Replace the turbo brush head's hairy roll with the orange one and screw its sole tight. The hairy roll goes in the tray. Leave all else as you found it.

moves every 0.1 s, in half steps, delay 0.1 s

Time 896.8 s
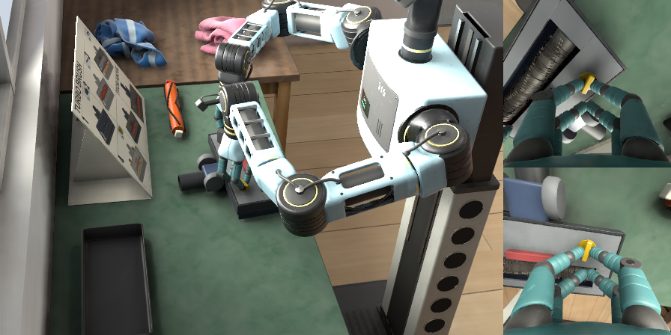C540 R489761596500600500461500592006t519488630i519510630m481506629r481493629e522715665 L492762555501600500449500414008t517512629i519488631m481493628r481506629e522718486

R505474482500596500500 L515476510501596502500
R502478479501624502500t500498500m500506500r500496500e483496484 L520478511500624500500t500502501i500496500m500494501r500506501
R497488476501640502500t500498500i500503500m500506501r500495501e482502480 L523488508500640500500t501502501m500493502r500507502
R493494477502646499500t500498501i500503501m500506502r500494502 L524494504500646500500t501502501m500493502r500507502
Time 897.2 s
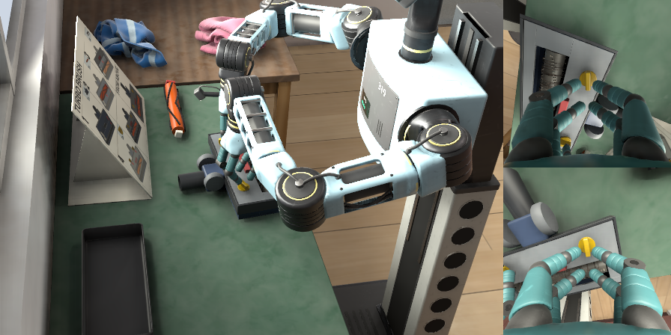C540 R490758593500600500515500599014t519484630i519515630m481511629r481489629e520715663 L495759557500600500411500454015t517515630i519484631m481489629r481511629e521715486

R490498480500648500500m500505502 L525498499500648500500t501502501m500495502
R487498483500648500500i500502501r500496501 L526498495500648500500r500503501
R482500486500648500500r500498501 L524498489500648500500t500501501m500498501r500502501
R481500491500650500500 L521500486500648500500
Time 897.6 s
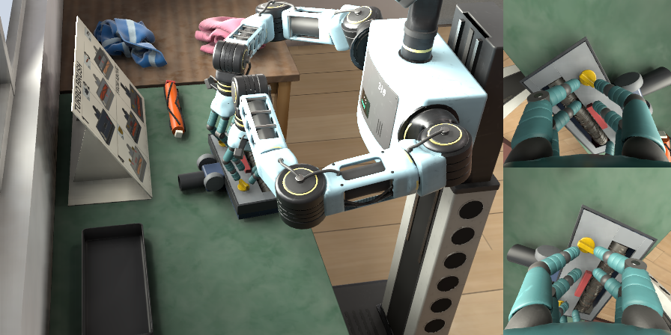C540 R487758590500600500590500543018t519482631i519517631m481517631r481483631e517717659 L499758557500600500412500547019t518517631i519482631m481483631r481517631e521711484

R480502495502650499500m500501500 L517502481500650500500
R479508500502650499500r500499500 L514508477500650500500r500501500
R479514506502648501500 L510514476500650500500
R482520509501644502500t500505500i500495500m500495500r500505500 L506520476500646500500t500495500i500505500m500505500r500495500
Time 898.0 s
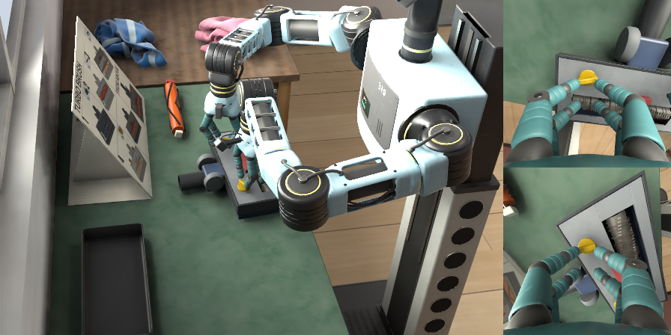C540 R484758590501600500595499468019t519482631i519517631m481518631r481482631e516718657 L501759554500600500470500595019t518518631i519482631m481483631r481518631e521710481

R487518512501628502500r500505500 L500518479499628498500
R491512511500606500500t500505500i500495500m500495500 L498514484499606498500t500497500i500501500m500505500
R496506507500568500500t500505500i500495500m500495500r500505500 L499508490499568498500t500501500i500499500m500505500r500495500
R499502504500534500500t500505498i500491497m500491497r500508497 Lt500489495i500517493m500515493r500485493
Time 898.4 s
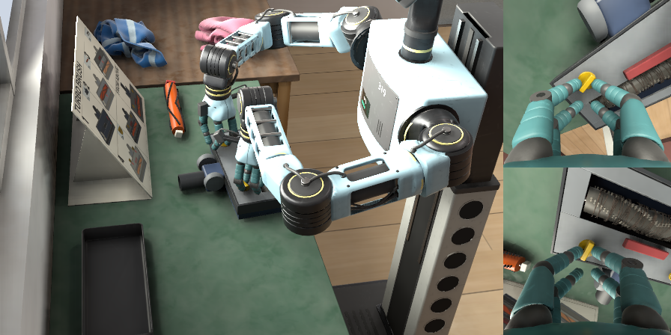C540 R481761592500600500547500411009t519488631i519513631m481512631r481487631e517721658 L501762551500600499544500590013t518514631i519484631m481488631r481513631e522709478

Rt500513494i500480490m500480490r500520490 Lt500479490i500532483m500529483r500471483
Rt500508496i500486494m500489495r500511495 L501500498t500472483i500540471m500536472r500464472
Rt500504499i500492497m500498499r500502499 Lt500473484i500540472m500531476r500469476
Rt500504498i500491496m500498499r500503499
R501500498502488501500t500505498i500489495m500496498r500504498 L502500501502486499500
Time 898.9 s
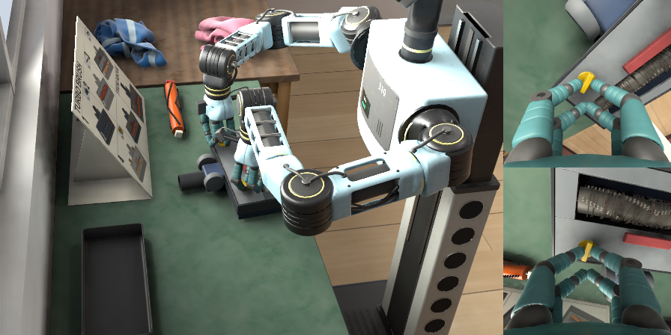C540 R481761592500600499542499409006t519489630i519512631m481506629r481493629e517721658 L501762551500600499548500587010t518512630i519486631m481495628r481505628e522709478

R505500495502466501500t500504498i500492496m500498499r500502499 L504500505502460499500
R508500492500436500500 L505500509500426500500
R511500489500410500500i500490496m500497498r500503498 L504500515500394500500e498518515
R515498487500392500500t500506498i500490497m500495498r500505498 L503500518500374500500
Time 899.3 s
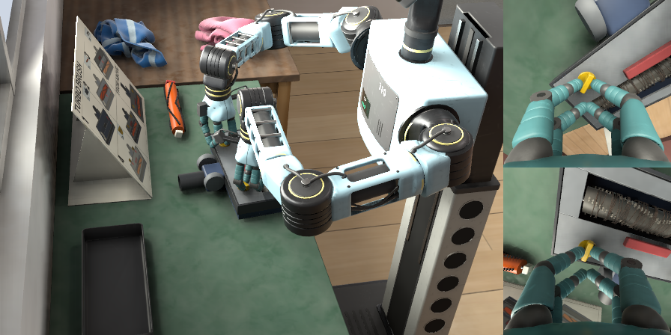C540 R481762591500600500561500421005t519490630i519511630m481506629r481493629e517721657 L501762552500600500524500597010t518512630i519487631m481495628r481505628e522710479

R518498489500384500500i500489496m500494497r500507497 L499500519500366500500
R520498490500382500500t500507497i500488495m500493497r500508497 L495500518500362500500
R521498494500382500500t500508496i500487494m500491496r500509496 L490500517500360500500
R522498498500382500500t500509496i500486494m500490496r500510496 L487500514500360500500
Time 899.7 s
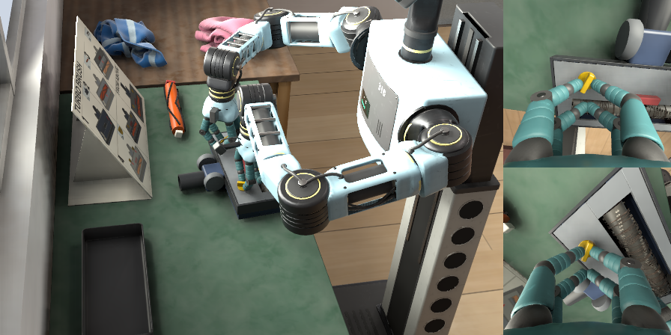C540 R484761590500600500597500476004t519490630i519511630m481506629r481494628e516720657 L500762556500600500449500586010t518512630i519487631m481495628r481505628e522713483

R521498500500380500500t500510496i500484493m500489495r500510495 L484500511500360500500
R520498505500380500500m500488494r500512494 L483500505498362501500
R519498507498380501500t500511495i500483492m500487493r500513493 L482500501498360501500
R517498510500382500500t500512495i500481491m500486493r500514493 L482500497500360500500
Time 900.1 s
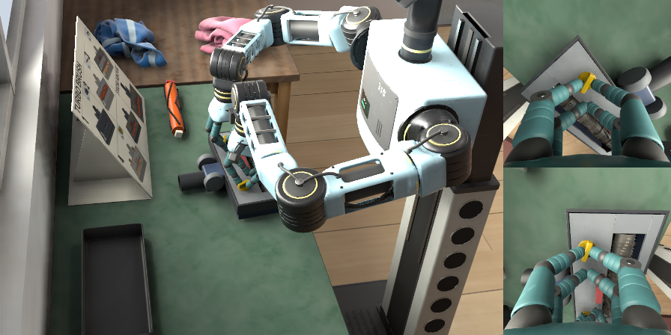C540 R487761590500600500593500537004t519490630i519510630m481505629r481494629e517719659 L498762558500600500405500531010t518512630i519487631m481495628r481505628e521714485

R516498512500382500500t500513494i500480490m500485492r500515492 L481500493500360500500e504520507
R513498515500382500500t500514493m500484491r500516491 L482500488500362500500e505520503
R509498518500382500500t500515493i500479489m500483490r500517490 L485500485500362500500e506522500
R507498517500390500500t500516492i500478488m500482489r500518489 L489500484498370501500
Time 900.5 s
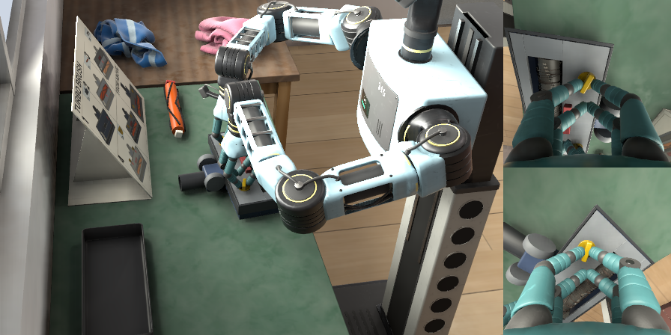C540 R489761592500600500548500588003t519490630i519509630m481505629r481494628e519717661 L494762557500600500412501452010t518512630i519486631m481495628r481505628e522717486

R504498515500404500500i500477487m500481488r500519489 L491500484498388501500
R503498512500430500500t500508496i500488494m500490495r500510495 L496500487498418501500t500475486i500537475m500527480r500473480
Rt500499500i500501500m500500501r500499500 Lt500486493i500523488m500513492r500487492
R502492499500500500500t500498500i500502500m500502500r500498500 L501494498501498502500t500500499i500503498m500494501r500506501
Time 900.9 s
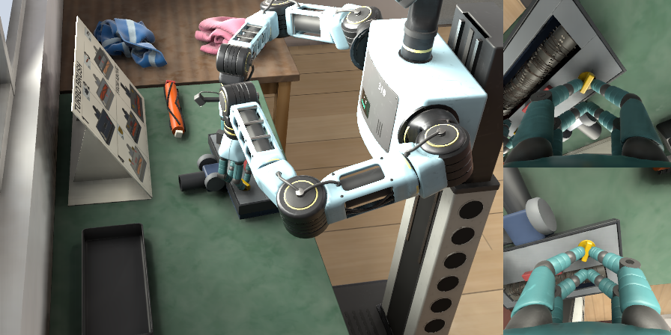C540 R490761594500600500492500600003t519490630i519509630m481505628r481494628e521715664 L492762555501600500462500408010t518512630i519486631m481495628r481505628e523720486

R502482493500540500500t500496500i500504500m500504500r500496500 L505484505501538502500t500506500i500496500m500487503r500513503e494478500
R500476485500578500500t500495500i500506500m500508500r500494500 L509476510501578502500t500507501i500495500e488460501
R498476480500612500500t499494500m500509501r500492501e482498482 L514476513500610500500t500506502i500494501e488456503
R494484479502632499500t500497501i500505501m500508502r500493502e479502479 L518482512500634500500i500497501e491468505
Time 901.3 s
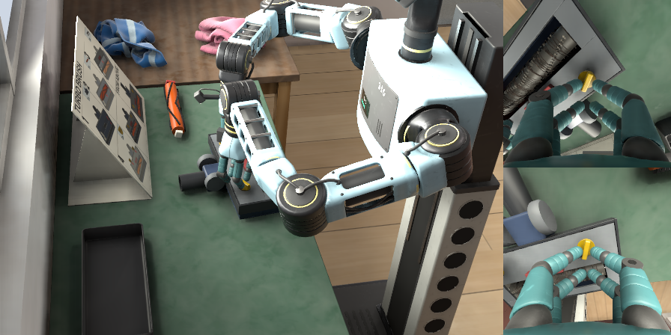C540 R490759594500600500506500600011t519486630i519513630m481509629r481490629e520715663 L492760555500600500450500413015t518516630i519485630m481486630r481514630e522717486

R490492480502644499500r500495502e481504478 L520490511500644500500
R486496481500648500500m500503501r500497501 L523496506500648500500
R483498484501650502500r500498501 L525498501500648500500
R480498489501648502500 L526498497500648500500
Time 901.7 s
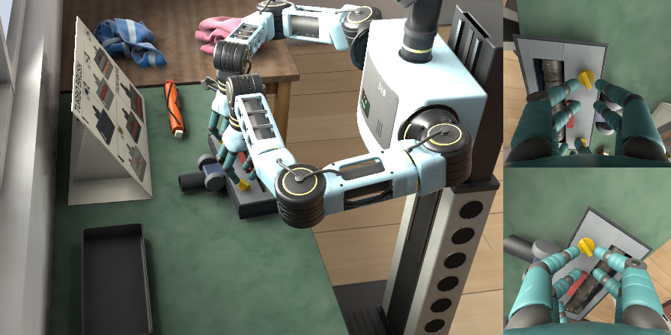C540 R488757590500600500583500556019t519483631i519518631m481517631r481483631e517716659 L496758558500600500401500486021t518518632i519481631m481482631r481518631e521712486

R480500495500648500500t500499500 L525498493500648500500
R479502500500648500500m500501500r500499500 L523500487500648500500
R481504505500650500500 L520506482500650500500
R482510509502650499500 L515512479500650500500
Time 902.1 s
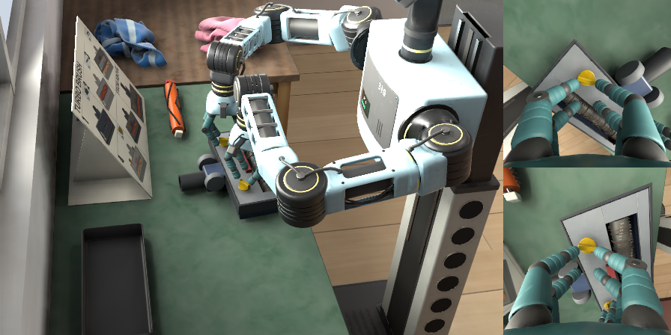C540 R484757590500600500599500484019t519482631i519518631m481517631r481482631e516717658 L499758557500600500419500558021t518518632i519481631m481482631r481518631e521710484

R485518513502648499500 L512518478500650500500
R488520516502638499500t500505500i500495500m500496500r500505500 L508520477500638500500t500494499i500506499m500504500r500496500
R492516515501620502500 L505518480499620498500t500499499
R497508511501588502500t500505500i500495500m500496500 L500512484499586498500i500501499m500504500r500496500
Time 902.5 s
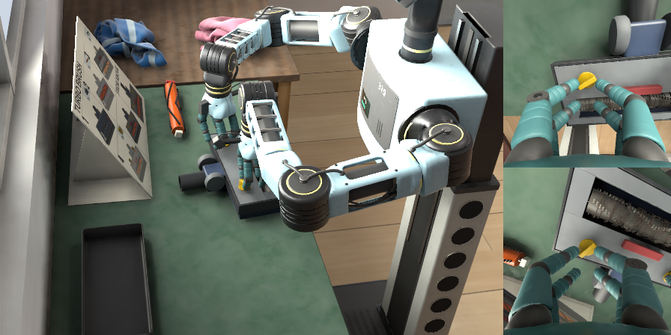C540 R481761592501600500544500410016t519484631i519516631m481517631r481484631e517720658 L501761553500600500501500600017t518517631i519483631m481484631r481517631e522709479

R500504506501550502500t499505500i500495500m500496500r500505500 L499504490500550500500i500498500m500504500r500496500
Ri500496500m500496500r500504500 L501500496m500504500r500496500
Rt500501500i500499500m500498500r500501500 Li500500501m500501500r500499500
R502500499500500500500t500505497i500491496m500493497r500507497 Lt500490496i500517493m500515493r500485493
